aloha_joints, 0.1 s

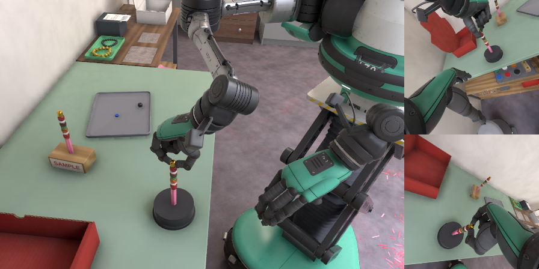R joints 95 31 -94 92 60 -109 127, 540 -164 153, 0 1 -100, 35 -94 -1, 1, tips 18 35 106, 19 56 108, 7 45 63, -10 42 56, -22 41 51. L joints 60 46 -61 127 47 -76 41, 437 52 147, 1 -1 -100, -86 51 -1, 96, tips 15 12 123, 21 -106 124, 4 -106 125, -13 -107 122, -28 -104 102. Torso joints 263. Camera 829 191 617, -55 -54 -64, -72 69 5
[1.045, 0.804, -1.061, 2.213, 0.815, -1.335, 0.716, 1.00, 0.015, 0.012, 0.123, 0.021, -0.106, 0.124, 0.004, -0.106, 0.125, -0.013, -0.107, 0.122, -0.028, -0.104, 0.102, 1.656, 0.533, -1.639, 1.600, 1.053, -1.903, 2.221, 0.01, 0.018, 0.035, 0.106, 0.019, 0.056, 0.108, 0.007, 0.045, 0.063, -0.010, 0.042, 0.056, -0.022, 0.041, 0.051, 0.263]

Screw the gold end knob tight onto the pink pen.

[1.045, 0.804, -1.061, 2.213, 0.815, -1.336, 0.717, 1.00, 0.015, 0.012, 0.123, 0.021, -0.106, 0.124, 0.004, -0.106, 0.125, -0.013, -0.107, 0.122, -0.028, -0.104, 0.102, 1.656, 0.532, -1.640, 1.599, 1.054, -1.905, 2.219, 0.00, 0.018, 0.039, 0.104, 0.019, 0.052, 0.106, 0.007, 0.044, 0.064, -0.010, 0.043, 0.056, -0.021, 0.041, 0.051, 0.263]
